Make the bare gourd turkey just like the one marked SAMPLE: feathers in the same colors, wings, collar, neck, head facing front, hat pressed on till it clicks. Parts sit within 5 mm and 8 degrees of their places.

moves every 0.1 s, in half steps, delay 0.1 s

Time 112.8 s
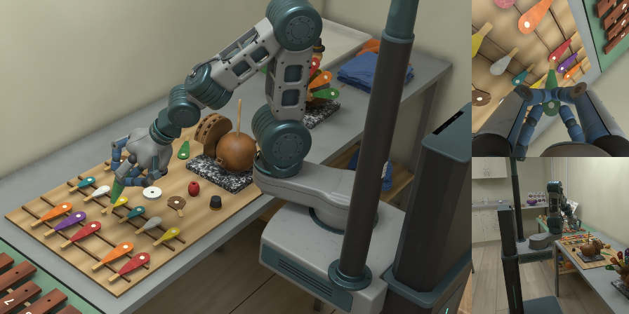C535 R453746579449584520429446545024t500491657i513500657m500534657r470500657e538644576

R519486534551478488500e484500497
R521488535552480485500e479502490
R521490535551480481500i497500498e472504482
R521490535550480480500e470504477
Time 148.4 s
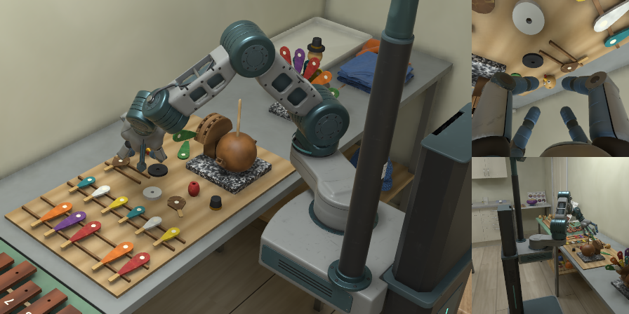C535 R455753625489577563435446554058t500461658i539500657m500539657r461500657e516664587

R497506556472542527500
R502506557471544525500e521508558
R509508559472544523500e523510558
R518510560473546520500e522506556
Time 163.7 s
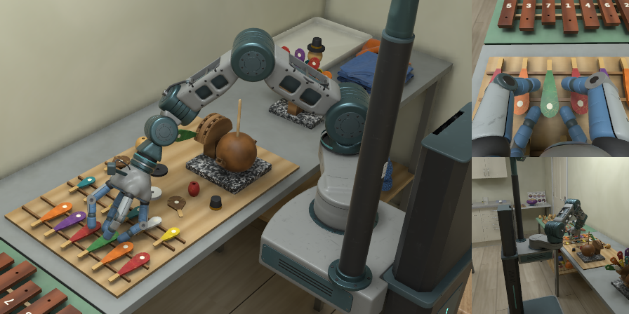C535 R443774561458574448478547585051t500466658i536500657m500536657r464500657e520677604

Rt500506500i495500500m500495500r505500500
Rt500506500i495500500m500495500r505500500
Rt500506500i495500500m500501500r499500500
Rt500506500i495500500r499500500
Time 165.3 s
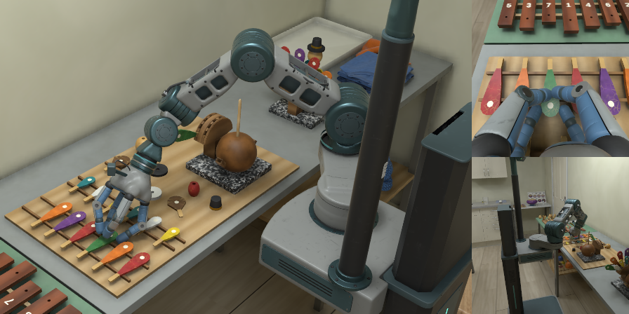C535 R443774561458574448478547585023t500492658i515500658m500534658r466500658e520677604

Ri494500500
Ri493500499
Ri492500499
Rt500504498i494500497m500497499r504500499
Rt500506497i492500495m500495498r506500498
Ri492500495m500494498
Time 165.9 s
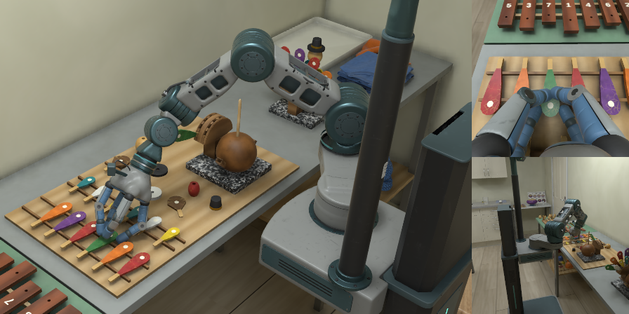C535 R443774561458574448478547585022t500493659i513500660m500534657r467500658e520678604

Ri493500496m500495499
Rr505500499
hold
hold
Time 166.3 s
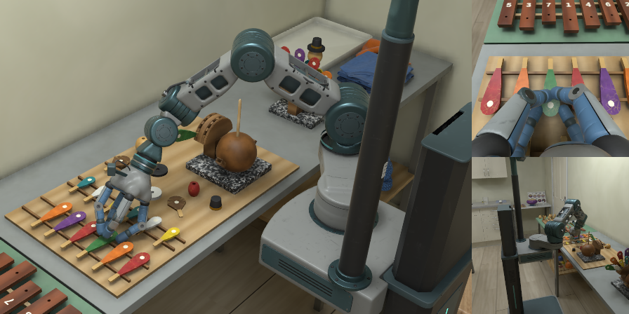C535 R443774561458574448478547585020t500494658i513500659m500533657r468500657e520678604

Rt500504497i494500496
hold
hold
Rt500503498i494500497
Ri495500497
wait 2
R500496500
R500474500
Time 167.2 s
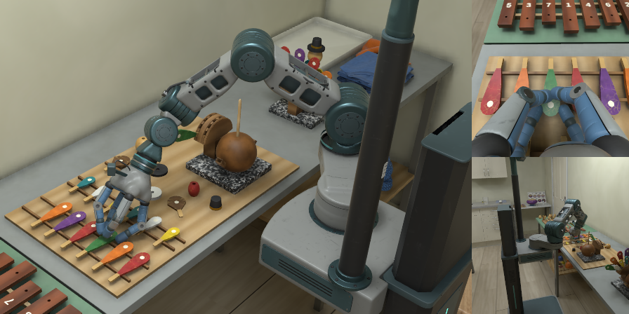C535 R443774561458574448478547585021t500494657i513500658m500533657r468500657e520677604

R503450503
R508424516t500502498i496500497
R514410533
R523410551i496500498
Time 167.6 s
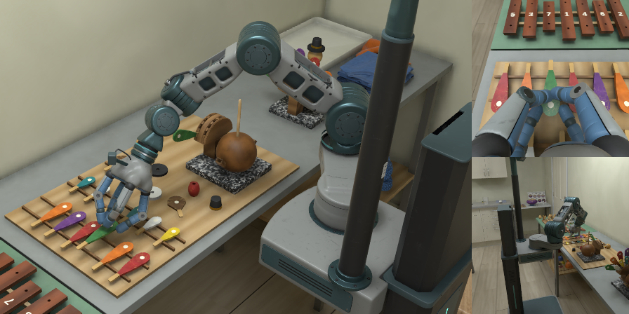C535 R444762563458574448477547585021t500494657i514500657m500533657r468500657e527669605

R530418566
R536430574e555474533
R540438581t500502499i496500498e557482534
R544444586501500502500
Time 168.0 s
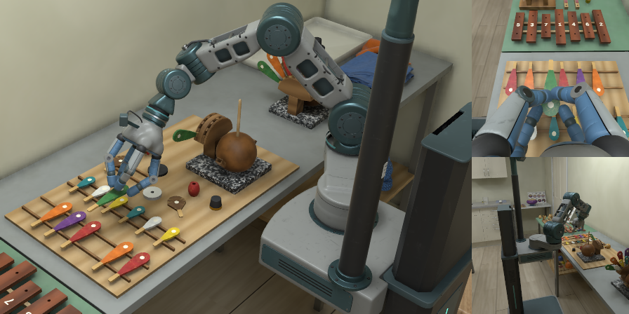C535 R450746577458574448478547585021t500493657i514500657m500533657r469500657e539662612

R547450587502498506500
R549458588506496511500
R550464590508494516500i497500498
R554468591511492517500
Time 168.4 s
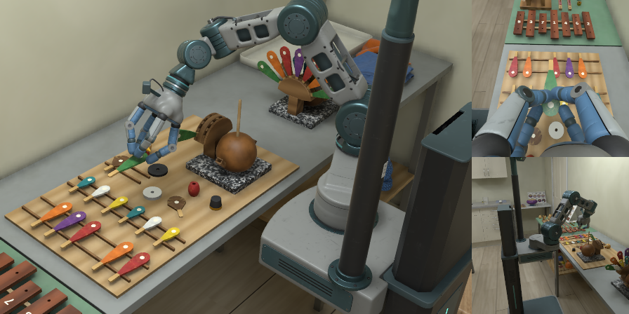C535 R460735596454573450474543586021t500493657i514500657m500533657r469500657e552658618

R554472591511492519500
R556476590514494520500
R558480589515494522500e564502517
R560484589517492524500e560506519
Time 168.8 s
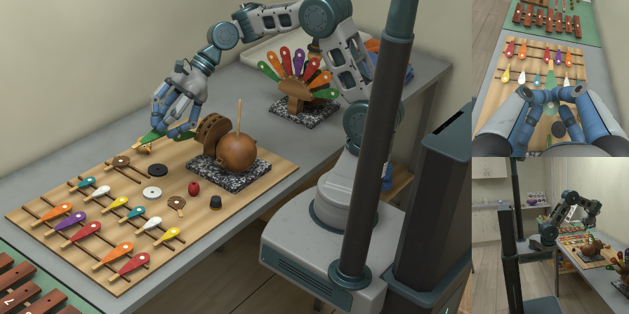C535 R472730615446570454464530588021t500493657i514500657m500533657r469500657e565657622

R561488591519492523500e554506521
R563492590519494523500e554508521
R564496587520494525500t500501499
R566500587522492526500
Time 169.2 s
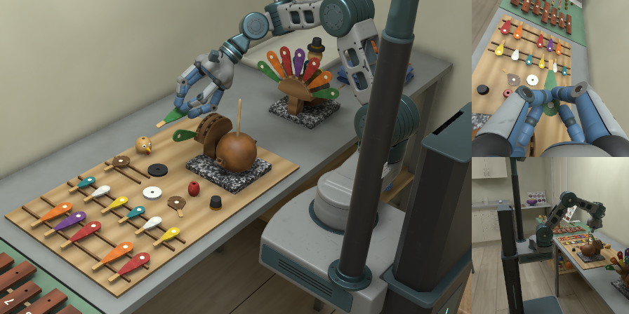C535 R484727634436565460456510589021t500493657i514500657m500533657r469500657e576659626

R566506587525492527500
R567510584527494526500i497500498
R572512580529496528500
R572518580532496529500e558534524
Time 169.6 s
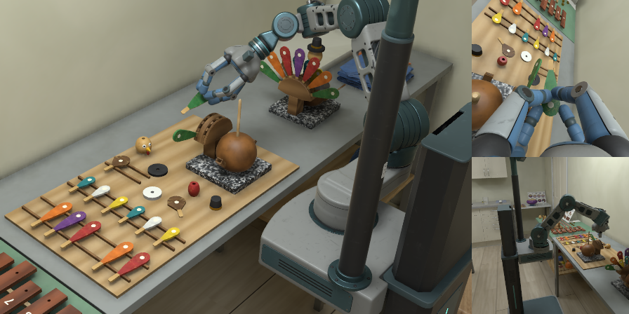C535 R496728651426559467452488587021t500493656i514500657m500533657r469500657e584661631

R573524578534496528500e556540526
R574530573538496529500e556546526
R573534571541498530500e558552526
R572538563545498530500i498500499
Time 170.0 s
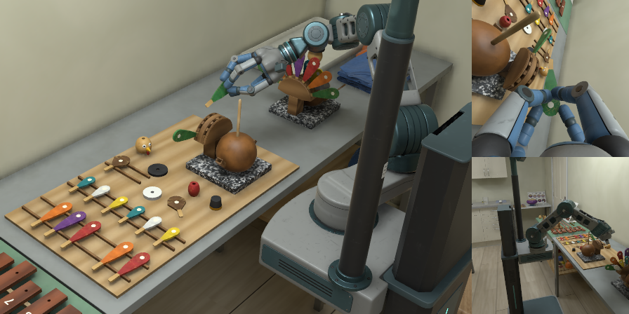C535 R511732668416549478455457578021t500493656i514500656m500533657r469500657e596669636

R566544553547500530500
R551544535548502527500
R534542517545504524500
R511532496534504517500
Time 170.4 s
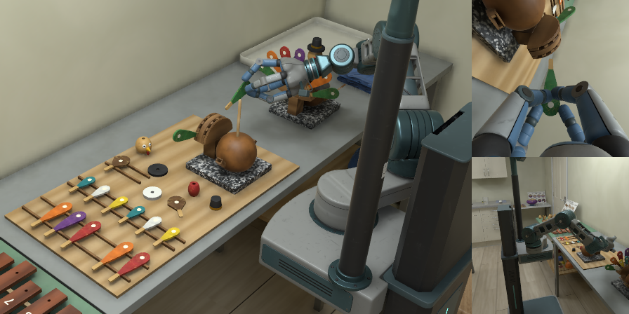C535 R526742680406533494470422554021t500493656i514500656m500533657r469500657e609684640

R493522486518502508500
R488512485
R495504493503500501500
R502500499500502500500
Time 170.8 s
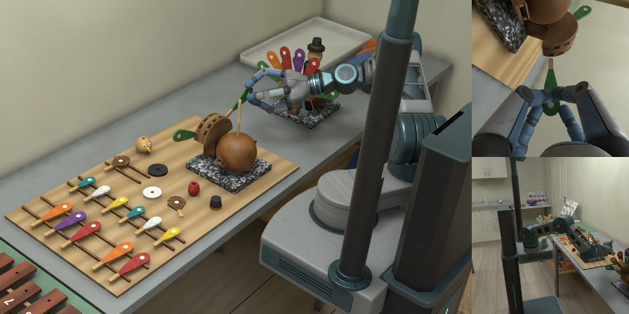C535 R525746678404527499475414545021t500493656i514500656m500533657r469500657e609686639

hold
hold
hold
hold
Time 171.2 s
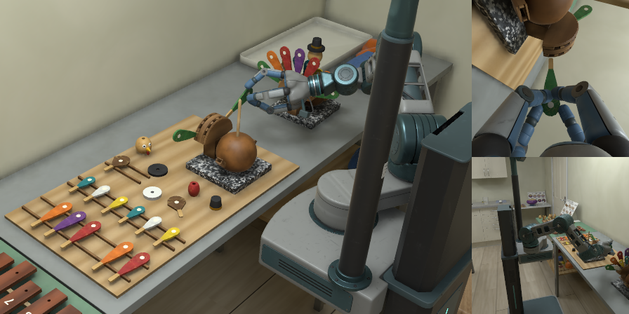C535 R525746678404527499475414545021t500493656i514500656m500533657r469500657e609686639

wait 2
R497500499
R497500497503500501500
R493500494
R495502493
R495502493
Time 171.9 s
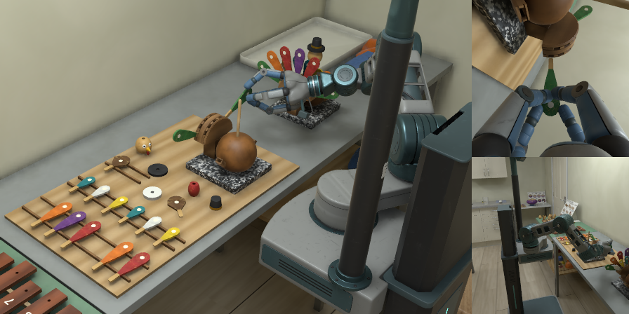C535 R524746677404527500476414544021t500493656i514500656m500533657r469500657e609686639

R496502495
R496502495
R493504494
R493504494
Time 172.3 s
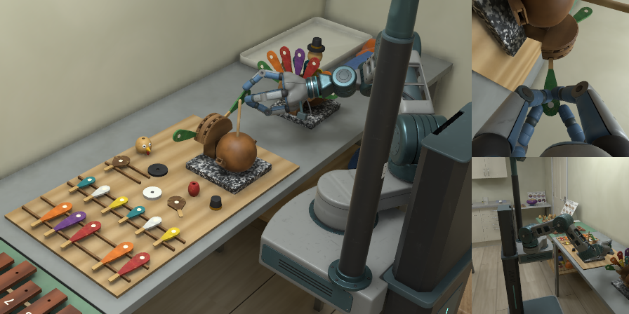C535 R524746676404527500476414544021t500493656i514500656m500533657r469500657e608686638

R493504492
R495504491
R495504493
R495504493
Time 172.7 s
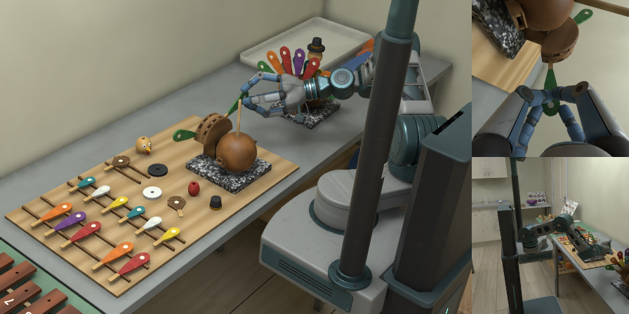C535 R522747674404527500476414544021t500493656i514500656m500533657r468500657e607685638

R493506492
R493504492e497510492
R493504494e497508497
R496502495e497504499
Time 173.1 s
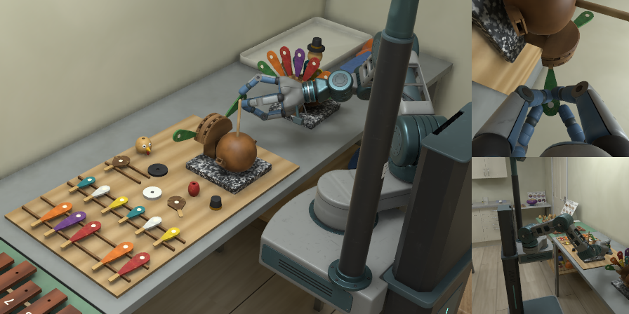C535 R521748673404527499476414544021t500493656i514500656m500533657r468500657e607686637

R497502497
hold
hold
hold
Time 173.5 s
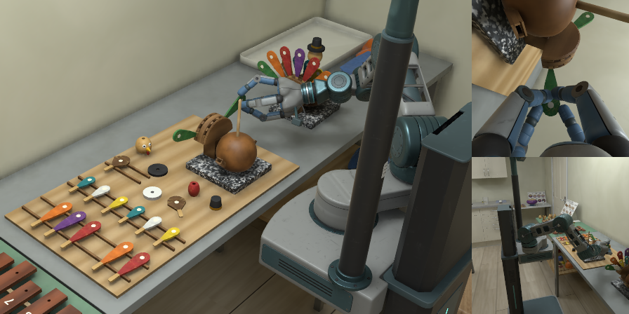C535 R521748672404527500476414544021t500493656i514500656m500533657r468500657e607686637

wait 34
Rt500497501i501500500m500497499r503500499
Rt500481503i516500502m500503500r496500500
Rt500465502i532500502m500510500r488500500
R500498500t500466500i534500501m500512500r486500500
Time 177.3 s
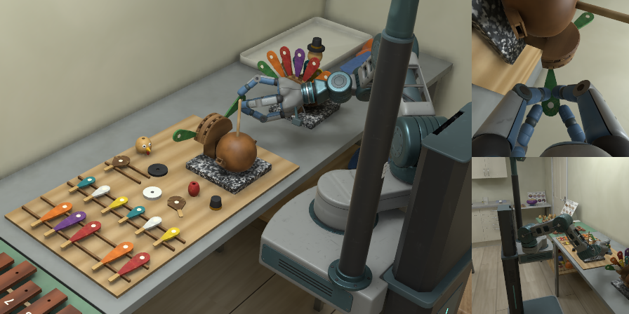C535 R520748672404527500476414544041t500477659i527500658m500536657r465500658e607686637

R504496505t500475498i524500499m500511500
R510492511i510500499m500506500
R520484525
R524470532498498501500t500499500i499500500
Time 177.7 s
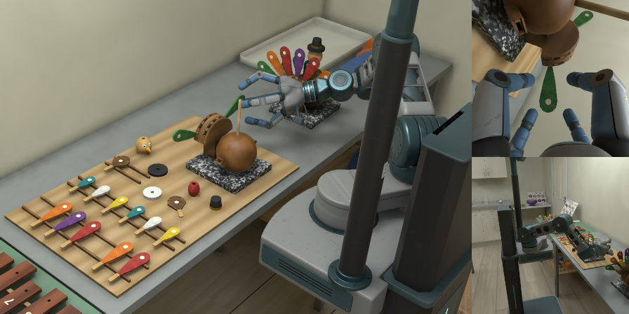C535 R523746675404527500476414544075t500452657i549500658m500546658r454500658e608686637

R508440516487498494500
R486410490474498486500t500501501
R465400462465496481500i499500500
R457408446463496480500t500501500i499500500
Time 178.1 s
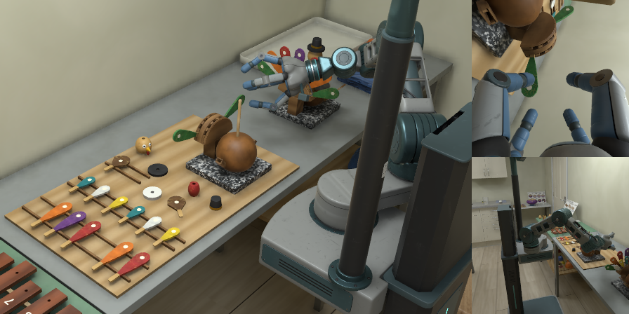C535 R521730673406534493468424557075t500453658i548500658m500546658r454500658e606673634

R451422435465498481500
R447432424467498480500i499500500e470444447
R442444417469500479500t500501500i498500500
R442452412469500479500
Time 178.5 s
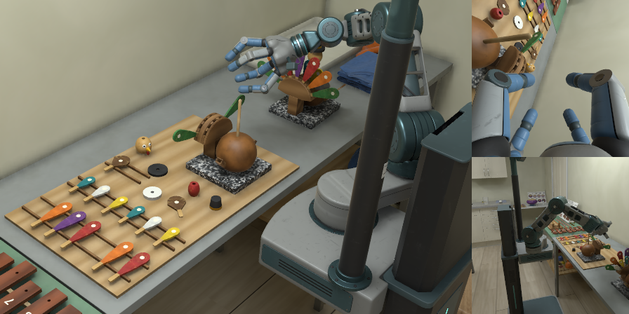C535 R510716658412545483458446573074t500453657i547500658m500546658r454500658e600660623

R441464409471500479500
R440474407473502480500
R442482404473502480500
R443488402475502479500
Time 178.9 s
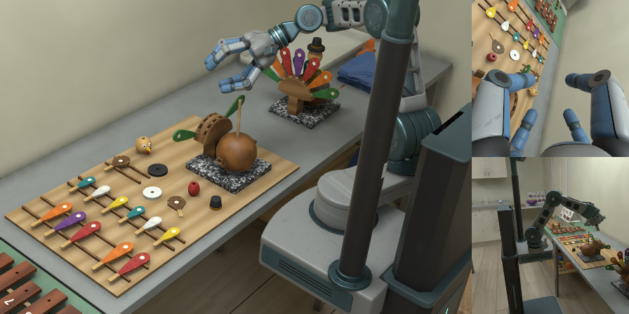C535 R500710640419552475453466581073t500454657i546500658m500546658r454500658e595654615

R441496402478504480500
R441502402478504480500
R443510402478504480500e470500477
R445516403480504482500e468500482
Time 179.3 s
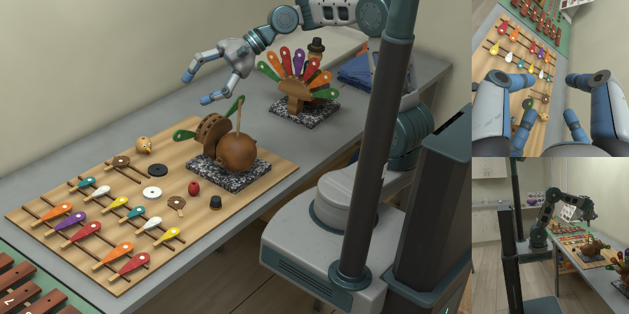C535 R486711616428560466452491587073t500454657i546500658m500546658r454500658e588650607

R447520400482504481500e463496486
R445526403482504481500e458500490
R446534405482504481500
R449538406485504482500
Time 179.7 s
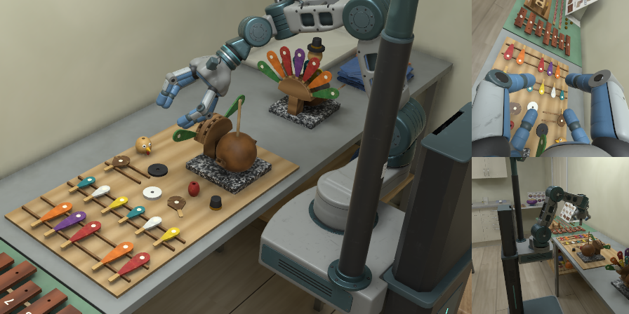C535 R475717595436565460454510588073t500454657i546500658m500546658r454500658e579650605

R449544408485506482500
R452550409485506482500
R453556413487506481500
R455562416487506481500
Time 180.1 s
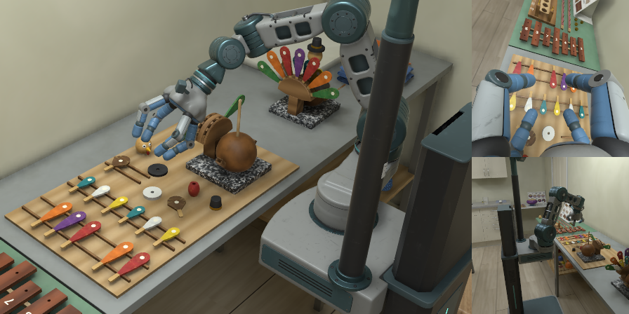C535 R466725578442569456460523588073t500454657i546500658m500546658r454500658e569651604

R456568420488506483500e428532484
R460574425488506483500
R465582432488506483500
R468590441489506483500
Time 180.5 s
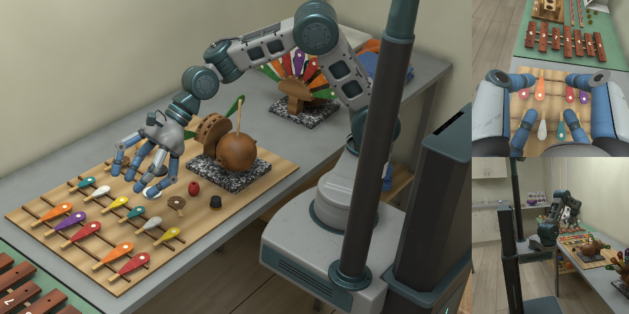C535 R458740561450572451467537587073t500454657i546500658m500546658r454500658e552658601

R473600455489506483500
R482602468490506484500
R490586484495504491500e453550494
R496560495497502497500
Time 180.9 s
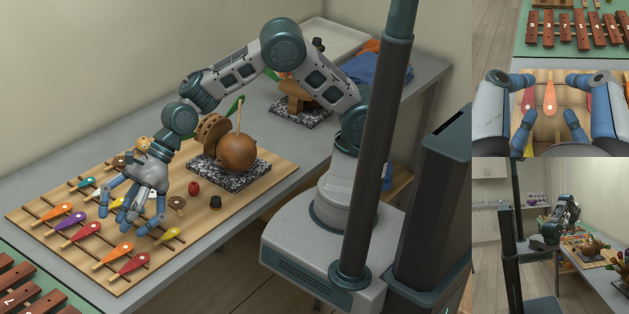C535 R453763551458574448477547585073t500454657i546500658m500546658r454500658e533670598

R500530500
hold
R499502503500500500500
hold
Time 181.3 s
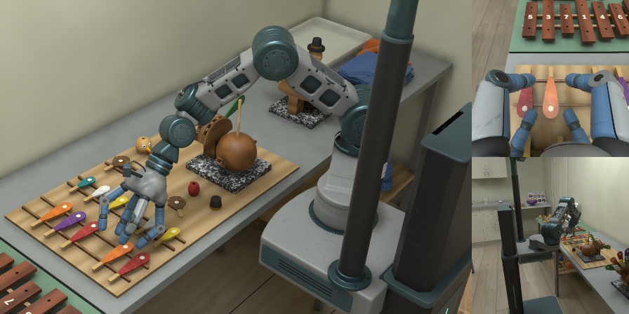C535 R453767551458574447477547585073t500454657i546500658m500546658r454500658e532673598

hold
R501518502t500505500i494500500m500495500r505500500
R501534504501502497500
R499536504t500505500i494500500m500495500r505500500
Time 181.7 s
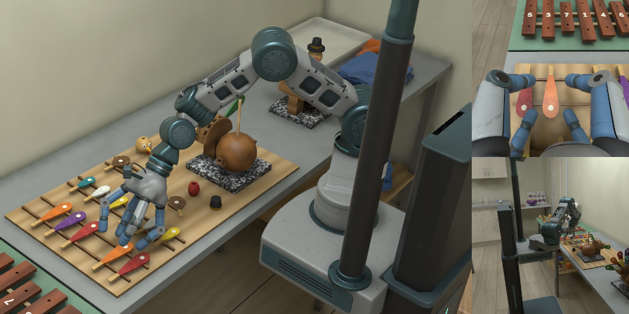C535 R453771552458575448478547585067t500458657i542500658m500543658r457500658e530674598

R499524503500500500500t500505500i494500500m500495500r505500500
R500512500t500505500i494500500m500495500r505500500
Rt500505500i494500500m500495500r505500500
R500504500500502500500t500505500i494500500m500495500r505500500
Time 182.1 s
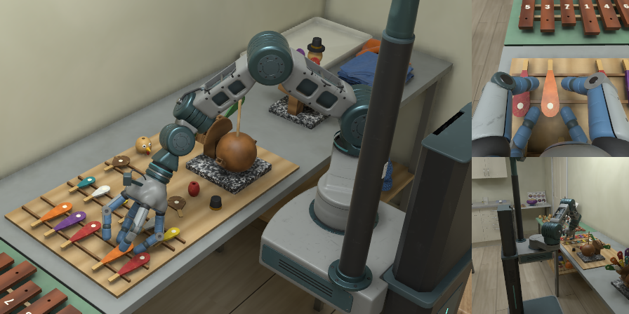C535 R453774552459575448478547585055t500463657i536500658m500537657r462500657e529676598

Rt500505500i494500500m500495500r505500500
R499502498t500505500i494500500m500496500r504500500
Rt500505500i494500500m500495500r505500500
Rt500505500i494500500m500501500r499500500
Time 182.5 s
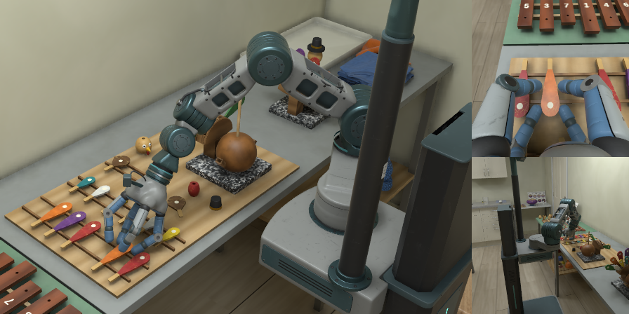C535 R453774552458575448478547585045t500469657i529500658m500533657r467500657e529676598

Rt500505500i494500500m500501500r499500500
Rt500505500i494500500
Rt500505500i494500500
Rt500505500i494500500
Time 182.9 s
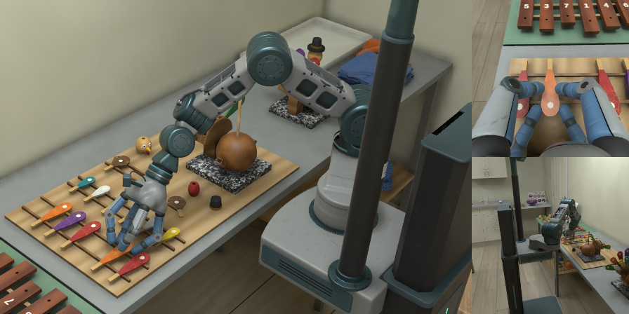C535 R453774552458574448478547585040t500475657i522500658m500534657r466500657e529676598

Rt500505500i494500500
Rt500505500i494500500
Rt500505500i494500500
Rt500505500i494500500
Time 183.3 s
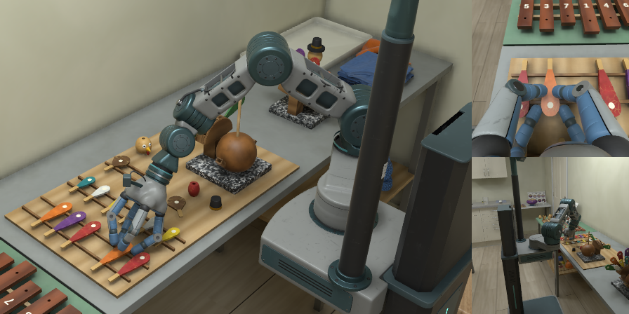C535 R453774552458574448478547585034t500481658i516500658m500534657r466500657e529676598

Rt500505500i494500500
Rt500505500i494500499
Rt500505500i494500499
Rt500505500i495500500
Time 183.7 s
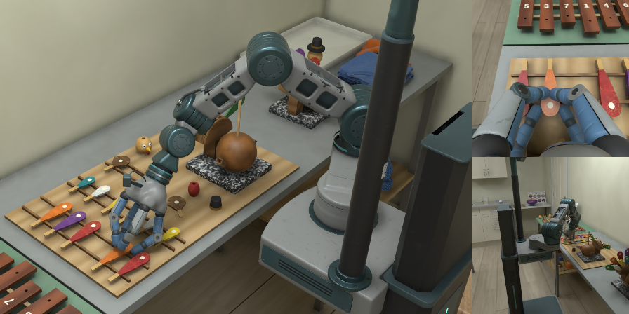C535 R453774552458574448478547585028t500487658i510500658m500534657r466500657e529676598

Rt500506500
Rt500507499i496500499
Rt500504497i494500496m500496499r504500499
Rt500504496i493500495m500495498r505500498
Rt500506497i491500496m500493499r507500499
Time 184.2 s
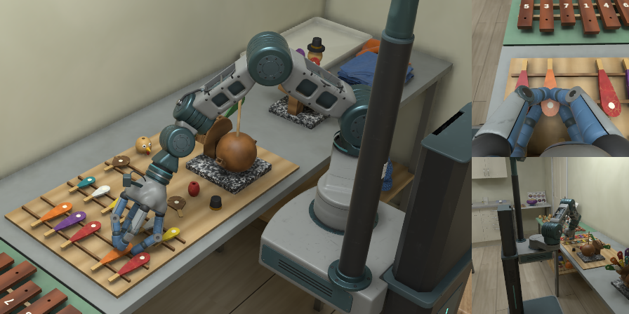C535 R453774552458575448478547585026t500489659i509500659m500533657r467500657e529676598

Rt500506498m500494499r506500499
Ri492500497
Rt500505497
Ri493500496
Rt500504497
hold
Ri494500496
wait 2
Rt500503498
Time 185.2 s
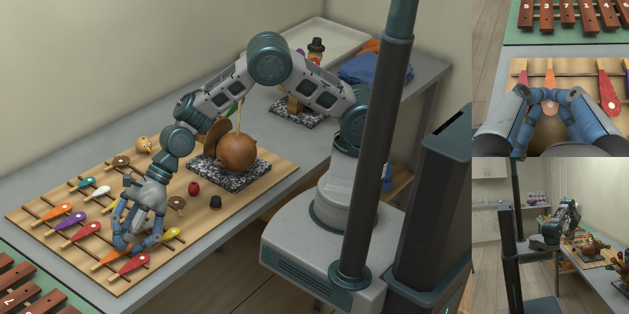C535 R453774552458574448478547585025t500488657i509500658m500532658r468500658e529676598

Ri494500497
hold
Rt500503498i495500497
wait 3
R503476501503498501500t500502498
R505454502508496504500i496500497
R522442507523490511500
R543442512538482516500t500502499
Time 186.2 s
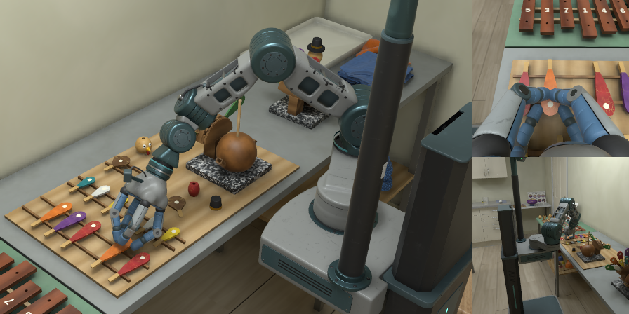C535 R454768552457576450475543587026t500488657i509500657m500532658r468500658e534670596

R561442520547478519500i496500498
R572446527549476518500
R576452534550476514500e586430486
R576454540551476511500e576432498
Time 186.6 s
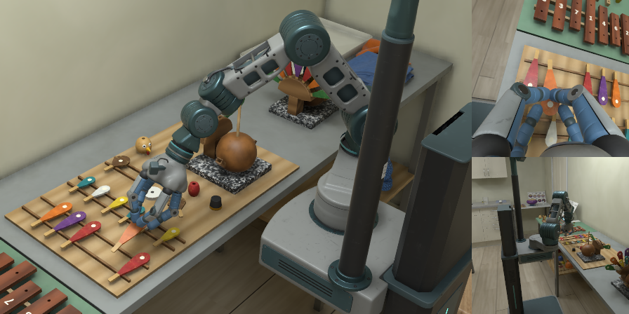C535 R466756558453583469457509590026t500487657i509500657m500532658r468500658e553655592

R571458544552474509500t500502499i496500498e569442509
R568460547553474506500e564458517
R563462551555474504500e555470522
R556464554553474500500e547482523
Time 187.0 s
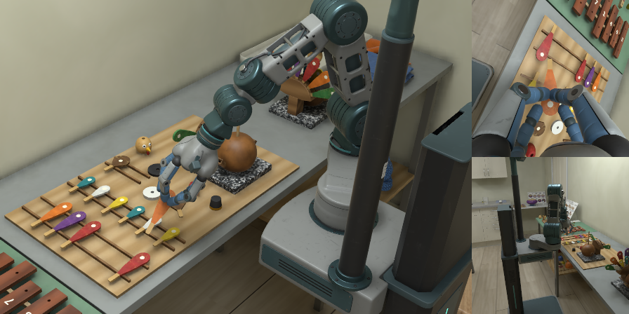C535 R481747568450586492442474577026t500487657i509500657m500532658r468500658e567645596

R548466555552476498500t500501499
R544468556554476495500
R536470557552474492500
R526472559552474490500i497500498
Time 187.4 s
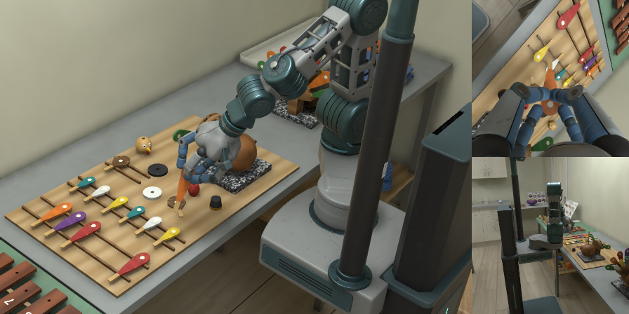C535 R491740580450585515429450550026t500487657i509500657m500532658r468500658e574644600

R518474561553476487500
R512476562552478485500
R504478563551478481500
R497482563552478479500e470502477
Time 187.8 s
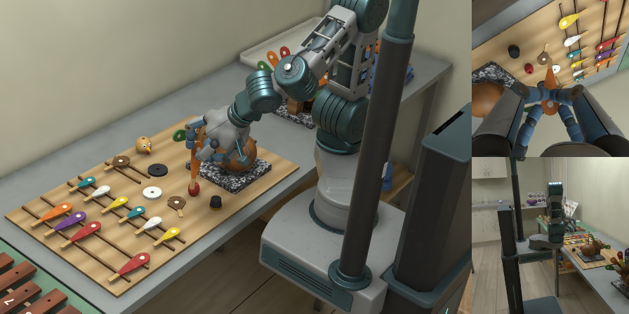C535 R495734594453581536418445516026t500487656i509500657m500532658r468500658e572644600

R489484564551480477500
R483484564551480475500
R474488563548482474500
R469490562547484472500
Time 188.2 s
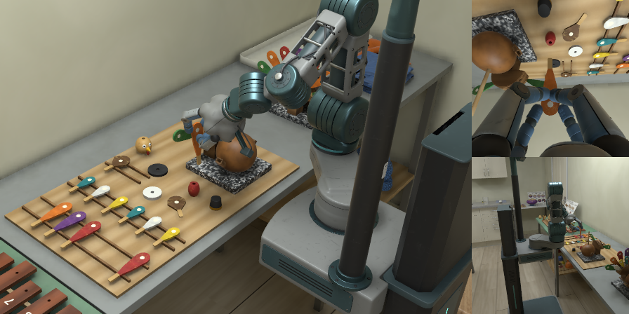C535 R492731608459571556410460485026t500487656i509500657m500532658r468500658e564645595

R466494559548484470500
R463498556548484468500
R467502548545486465500
R475506541543490465500
